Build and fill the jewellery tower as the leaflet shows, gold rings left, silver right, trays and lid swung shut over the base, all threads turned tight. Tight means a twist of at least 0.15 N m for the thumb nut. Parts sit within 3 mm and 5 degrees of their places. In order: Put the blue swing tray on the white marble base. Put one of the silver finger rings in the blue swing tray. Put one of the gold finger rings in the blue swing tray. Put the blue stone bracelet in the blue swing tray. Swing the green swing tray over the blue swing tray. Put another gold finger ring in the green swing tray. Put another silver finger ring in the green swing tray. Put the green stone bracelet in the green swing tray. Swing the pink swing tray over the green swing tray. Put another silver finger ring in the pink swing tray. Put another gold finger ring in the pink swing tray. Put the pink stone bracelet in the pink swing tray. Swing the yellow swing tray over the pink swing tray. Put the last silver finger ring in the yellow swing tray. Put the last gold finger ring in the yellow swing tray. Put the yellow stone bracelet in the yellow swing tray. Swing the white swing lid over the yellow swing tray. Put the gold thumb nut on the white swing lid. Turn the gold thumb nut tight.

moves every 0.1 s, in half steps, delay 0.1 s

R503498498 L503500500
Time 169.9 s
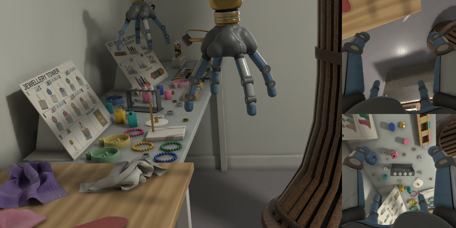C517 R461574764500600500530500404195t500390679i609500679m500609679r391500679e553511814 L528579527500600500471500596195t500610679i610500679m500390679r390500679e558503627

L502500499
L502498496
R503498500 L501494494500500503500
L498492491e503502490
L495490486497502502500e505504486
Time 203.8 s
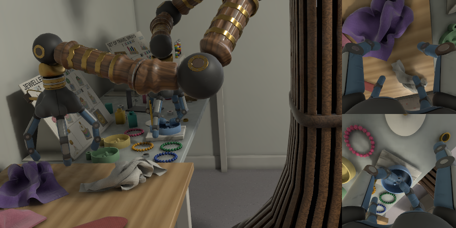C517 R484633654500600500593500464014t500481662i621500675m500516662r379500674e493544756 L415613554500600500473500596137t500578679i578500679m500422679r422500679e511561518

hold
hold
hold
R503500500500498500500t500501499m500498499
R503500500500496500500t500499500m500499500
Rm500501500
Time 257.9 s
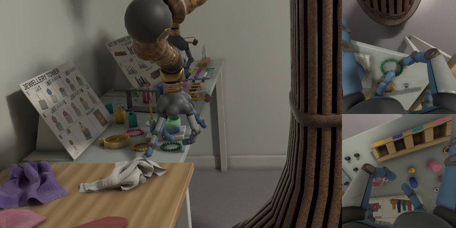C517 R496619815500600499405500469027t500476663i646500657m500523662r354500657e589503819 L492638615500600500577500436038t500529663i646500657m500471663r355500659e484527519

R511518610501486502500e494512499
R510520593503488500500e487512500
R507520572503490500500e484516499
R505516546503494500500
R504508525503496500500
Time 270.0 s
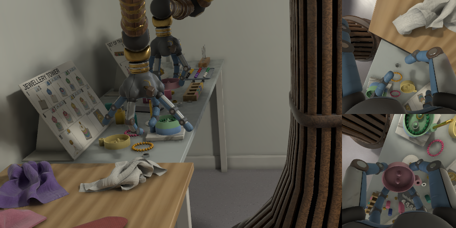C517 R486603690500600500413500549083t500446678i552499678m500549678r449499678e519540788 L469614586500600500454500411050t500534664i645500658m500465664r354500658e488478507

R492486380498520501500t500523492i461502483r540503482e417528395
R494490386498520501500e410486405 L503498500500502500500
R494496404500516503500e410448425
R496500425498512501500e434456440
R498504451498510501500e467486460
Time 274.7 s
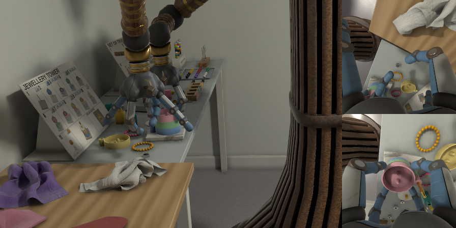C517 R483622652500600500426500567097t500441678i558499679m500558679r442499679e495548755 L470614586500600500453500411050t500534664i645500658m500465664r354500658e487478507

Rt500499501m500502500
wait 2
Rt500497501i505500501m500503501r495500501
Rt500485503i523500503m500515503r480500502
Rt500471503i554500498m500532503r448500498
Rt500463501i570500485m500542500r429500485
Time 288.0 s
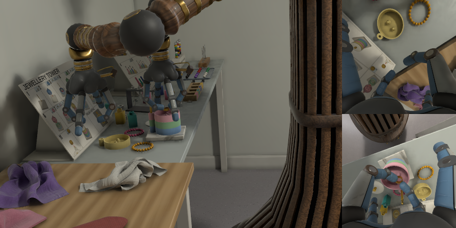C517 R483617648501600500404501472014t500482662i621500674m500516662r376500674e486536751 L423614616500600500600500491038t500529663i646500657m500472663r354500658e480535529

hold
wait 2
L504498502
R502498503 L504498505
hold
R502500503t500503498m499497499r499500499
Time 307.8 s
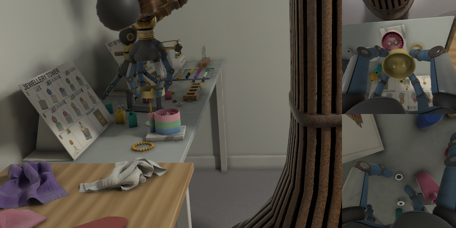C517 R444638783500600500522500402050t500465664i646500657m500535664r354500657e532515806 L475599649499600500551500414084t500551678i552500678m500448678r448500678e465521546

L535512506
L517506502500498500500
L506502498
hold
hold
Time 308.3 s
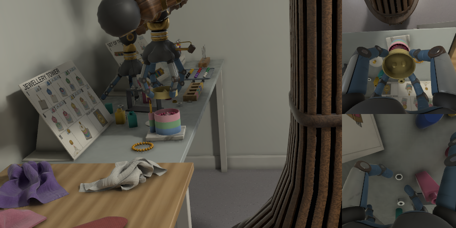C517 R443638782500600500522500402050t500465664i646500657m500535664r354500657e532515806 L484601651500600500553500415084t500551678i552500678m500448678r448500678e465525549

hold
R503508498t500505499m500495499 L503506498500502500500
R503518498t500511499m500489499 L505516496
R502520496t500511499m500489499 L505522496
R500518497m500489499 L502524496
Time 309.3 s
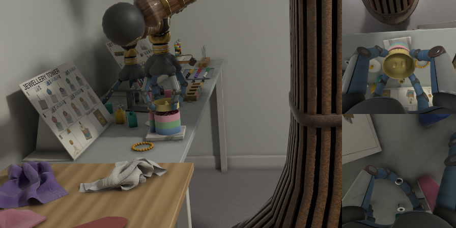C517 R443643783500600500522500402017t500481663i646500657m500518664r354500657e531519805 L484613651500600500552500414084t500551678i552500678m500448678r449500678e467531549

R503498498t500502497i494500505m500495495r507500506 L502512499e498500501
Ri493500506m500495496 L503508498
Rt500504498i492500506r508500506 L502504496
Rt500503499i492500506r508500506 L500502497
Ri492500506r508500506
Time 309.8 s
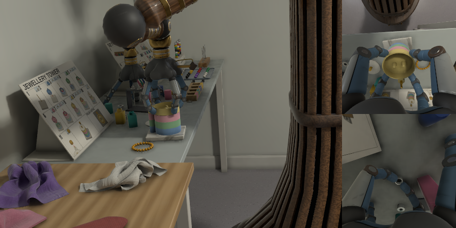C517 R444643782500600500522500402016t500482662i638500664m500517662r362500664e531519805 L484616651500600500552500414084t500551678i552500678m500448678r449500678e467532550

Ri492500505r508500505
Ri492500505r508500505 L503498498
Ri492500505r508500505 Lt500481494i472501490m500528490r527501490
R502496499i492500505r508500505 L502500499t500494499i490500498m500510498r510500498
R502488499 L502502499t500501500i501500500m500499500r499500500
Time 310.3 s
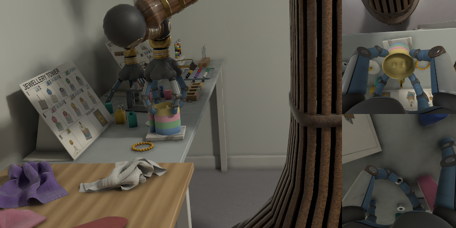C517 R443642782500600500522500402015t500482662i630500669m500517662r369500669e531519805 L484616651500600500552500414085t500552678i552500678m500448678r448500678e467532550

R502474496i492500505r508500505e497482502 Lt500501500i501500500
R504454495i493500504r507500504e498470507 Lt500501500i501500500m500498500r499500500
R504422489500498500500e505452514 L502498496t500502500i502500500m500498500r499500500
R507398480500496500500e507442515 Lt500505500i505500500m500494500r494500500
R515394453500492500500e508438514 L502494499t500508500i508500500m500493500r491500500
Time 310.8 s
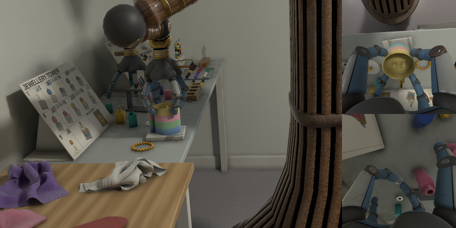C517 R444627780500600500523500403015t500482662i621500675m500517662r379500675e533508809 L484616651500600500552500414093t500556679i556500679m500444679r445500678e467532549

R523406425500486500500e498442507 L502490499t500506500i506500500r493500500
R530428401499482498500e486458498 L499474496r497500500
R534450386499478498500e476474491 L492456489
R538468378499476498500e466484485 L475436474
R538478375499476498500 L456428458
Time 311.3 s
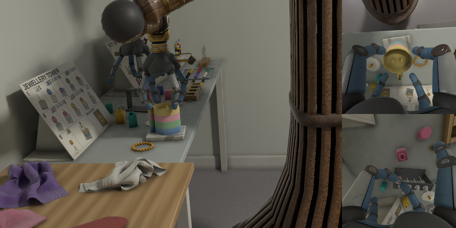C517 R451610758499600500538501407015t500482662i621500675m500516662r379500675e533497810 L482609650500600500552500414104t500562678i562500679m500438679r438500678e467529548

R538486375499476498500 L433448438
R539494372499476498500e444510470 L415478421
R538498375499476498500t500503498m501497499e437508463 L405502412
R538500375499476498500 L402512411
R541500376499476498500 L403518413500500500500
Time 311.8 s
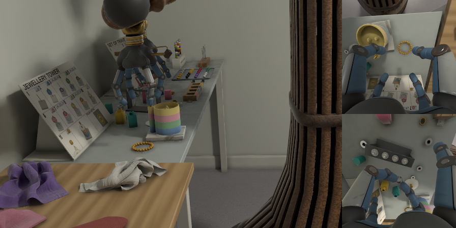C517 R463608721500600500559500419014t500483662i621500675m500517663r379500675e517498801 L458602628500600500552500414104t500562678i562500679m500438679r438500678e474516526

R539500377500476500500 L405520414e529484453
R539500377500478500500 L406520413e525484461
R539500377499478498500 L405518412e521490469
R539500377497476500500 L405518414e517496477
R539500377498476501500 L406518416e512498486
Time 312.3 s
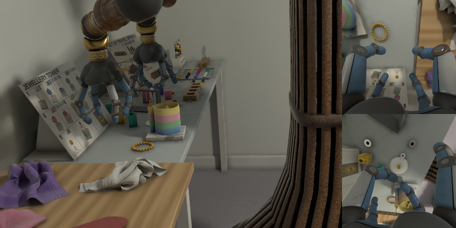C517 R474608687500600500576500434014t500483662i621500675m500517663r379500675e497504783 L432607604501600500551500414104t500562678i562500679m500438679r438500678e482513516

R539502380500476500500 L406518416e507498492
R537504384499478498500 L410518418e500502500
R532508400497480500500 L422514431
R528510421498484501500 L439510446
R520510450498490501500 L459506466
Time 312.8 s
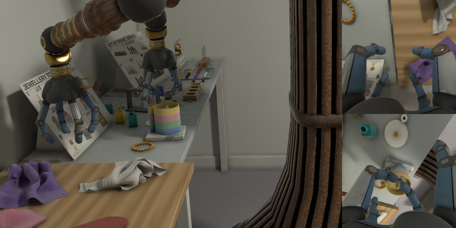C517 R482610660500600500586500449014t500483662i621500675m500517663r379500675e483510762 L411612585501600501552500414104t500562678i562500679m500438679r438500678e483513514

R512506473498494501500e487506470 L475502481
R507502490m500495497 L491500494
hold
R503500500499500498500
hold
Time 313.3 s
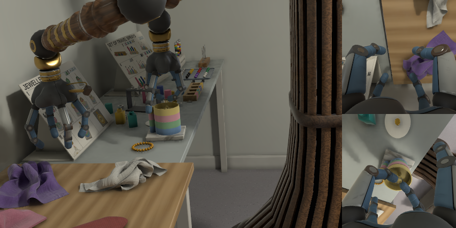C517 R484611654500600500588500453014t500483662i621500675m500517663r379500675e479512754 L406613581500600500552500414104t500562678i562500679m500438679r438500678e482514515

hold
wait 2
R502498503
R502500506 L504496505
L502496506
hold
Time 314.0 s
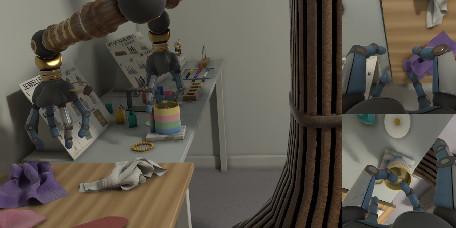C517 R484611655500600500588500453014t500483662i621500675m500517663r379500675e479512754 L406613581500600500552500414104t500562678i562500679m500438679r438500678e482514515

hold
hold
R504508502
R505516504
R504518502
R503514500
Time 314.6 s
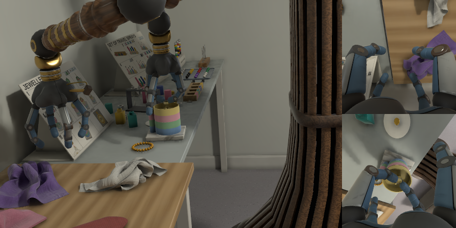C517 R484613655500600500588500453014t500483662i621500675m500517663r379500675e480513755 L406613581500600500552500414104t500562678i562500679m500438679r438500678e482514515

R501510502
R501506502
hold
hold
hold
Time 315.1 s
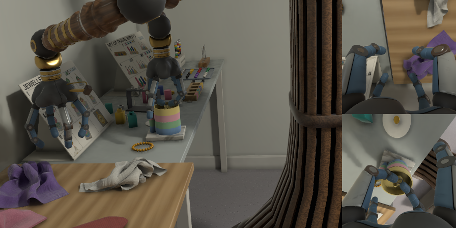C517 R484616655500600500588500453014t500483662i621500675m500517663r379500675e480515754 L406613581500600500552500414104t500562678i562500679m500438679r438500678e482514515

R502498503501502502500t500501499m500498498
R502498503501504502500t500499500m500499500
Rm500501500
Rt500498500m500502500
R503496500t500495500i507500496m500506500r493500496
R501490502t500490500i515500491m500511500r485500491
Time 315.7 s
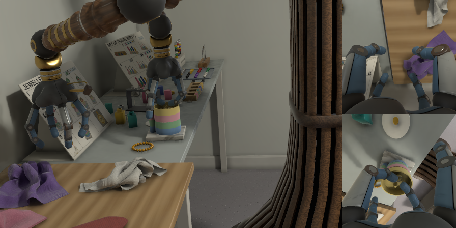C517 R484616655500600500587500451016t500482662i621500675m500517663r379500675e480515754 L406613581500600500552500414104t500562678i562500679m500438679r438500678e482514515

R503474508500504500500t500486502i516500490m500515501r484500490
R505460519500508500500t500486506i515500489m500517508r485500489
R507444545501516504500t500484515i511500491m500517515r489500491
R510438573504524505500t500483514i508500494m500515512r492500494e528456567
R512452599505532506500t500484509m500516508e543456583
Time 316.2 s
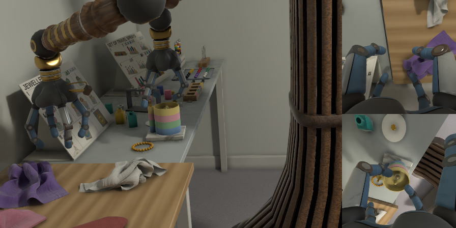C517 R485606662498600501582502443063t500459674i642500660m500541674r357500660e483508764 L406613581500600500552500414104t500562678i562500679m500438679r438500678e482514515

R514474617508538507500t500488503i502500498r498500498e558468592
R516492623508542507500t500495500e569480593
R513500623509544506500t500498499
R513506623511544504500 L503498500
R515510622511542504500m500501500
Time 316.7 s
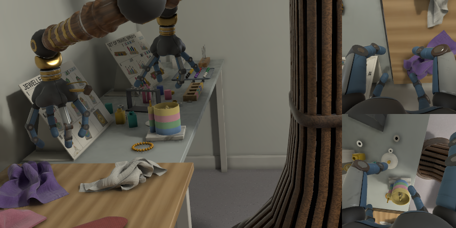C517 R487601690493599508559510420089t500446679i645500658m500554679r355500658e498502784 L406613581500600500552500414104t500562678i562500679m500438679r438500678e482514515

R515512622511542504500
R513510623510542503500
R513510623511542502500e582480555
R512510622511542502500e578476546
R514514620513542500500
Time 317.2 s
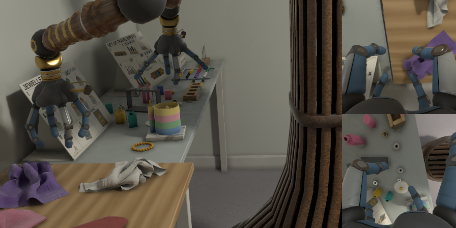C517 R491604727496598519518520404090t500445679i646500657m500555679r354500657e527498807 L406613581500600500552500414104t500562678i562500679m500438679r438500678e482514515

R512518622513542500500
R513526619513540500500
R512534614512540499500
R511548607509538498500
R508558597509532498500e530524507
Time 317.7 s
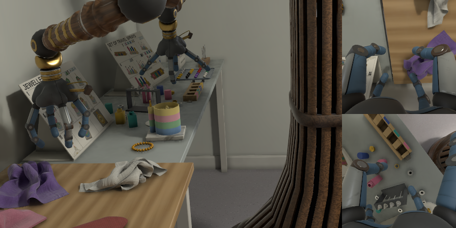C517 R493610757505596528484529406090t500445679i646500657m500555679r354500657e543497814 L406613581500600500552500414104t500562678i562500679m500438679r438500678e482514515

R507562572509524498500
R505560546506516501500
R504546525503510500500
R503528513503506500500
R502512503
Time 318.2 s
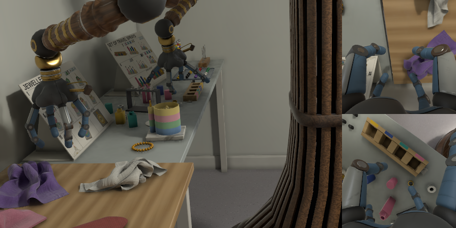C517 R495626775513594531465533413090t500445679i646500657m500555679r354500657e550505815 L406613581500600500552500414104t500562678i562500679m500438679r438500678e482514515

R502502499
hold
hold
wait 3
R502498496
hold
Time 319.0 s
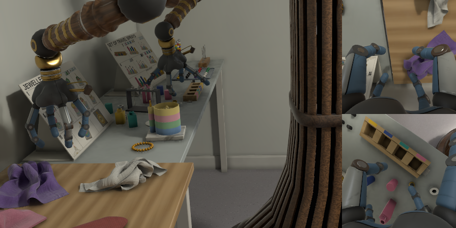C517 R495628776513594532464534413090t500445679i646500657m500555679r354500657e550506815 L406613581500600500552500414104t500562678i562500679m500438679r438500678e482514515

hold
hold
R499512496
R498524494
R499526496
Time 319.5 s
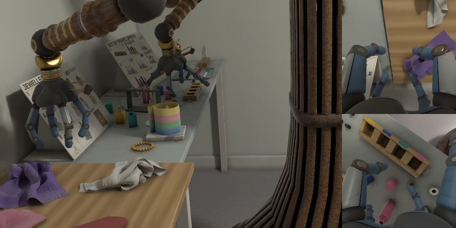C517 R494630775513594531464534413090t500445679i646500657m500555679r354500657e549507814 L406613581500600500552500414104t500562678i562500679m500438679r438500678e482514515

R500520497
R502514499
R500508500
R495504506
R487502513
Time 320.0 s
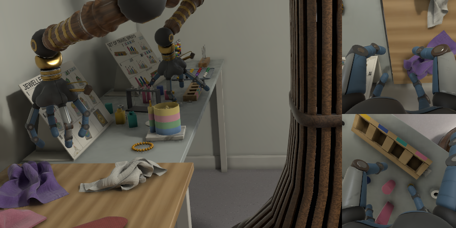C517 R494634775513594531464534413089t500445679i646500657m501554678r354500657e548511813 L406613581500600500552500414104t500562678i562500679m500438679r438500678e482514515

R484498515
R484498515
R490494510m499502501
R498486501
R502474499m500501500
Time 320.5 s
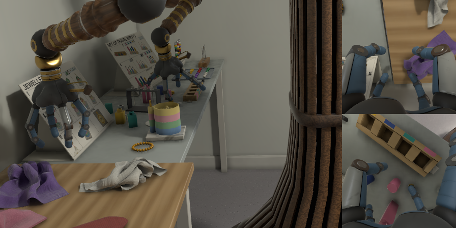C517 R490633778513594531464534413090t500445679i646500657m500555679r354500657e547510813 L406613581500600500552500414104t500562678i562500679m500438679r438500678e482514515

R503468500e494476502
R503478500
hold
hold
Rm500499500
R502498499498500501500t500502500m500497500
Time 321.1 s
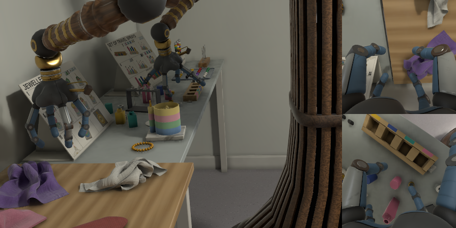C517 R490629778513594532464534413091t500445679i646500657m500555679r354500657e547506814 L406613581500600500552500414104t500562678i562500679m500438679r438500678e482514515

R498500491492506503500t500508500m500492500
R495504481485514507500t500511497m500488495
R490512470475522514500t500511494m500488493
R488518464469526519500t500509492m500492493
R489524466469526519500t500506493m500494493
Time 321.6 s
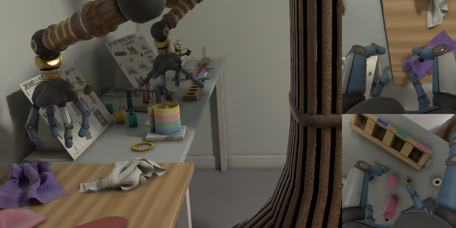C517 R489630774511597520454523414067t500456675i646500657m500543675r354500657e553510815 L406613581500600500552500414104t500562678i562500679m500438679r438500678e482514515

R491528472475522517500t500505493m500495493
R494526482484514512500t500504495m500497497
R497520490493506508500t500502500i498500502m500497500r502500502
R499510496t500498502i501500500m500499498r499500500
Rt500501499m500501500
